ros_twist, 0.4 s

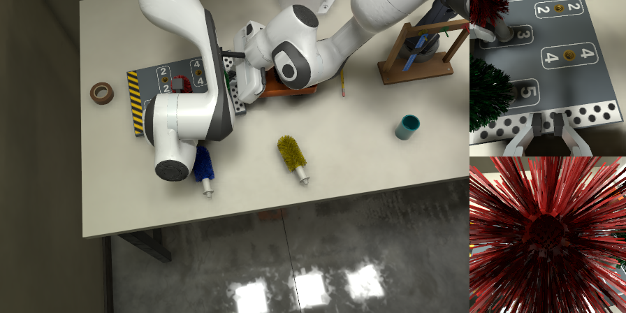R 565 -338 54, -60 -59 -54, -70 72 0, 18. L 415 -309 41, 45 -42 -78, -68 -73 0, 14. Camera 826 150 1013, -23 -29 -93, -68 73 -6

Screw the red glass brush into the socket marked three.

right_twist: {linear: {x: 0.004, y: -0.005, z: 0.000}, angular: {x: 0.00, y: 0.00, z: -0.52}}
right_gripper: {position: 0.015}
left_twist: {linear: {x: 0.000, y: 0.000, z: 0.000}, angular: {x: 0.00, y: 0.00, z: 0.00}}
left_gripper: {position: 0.014}
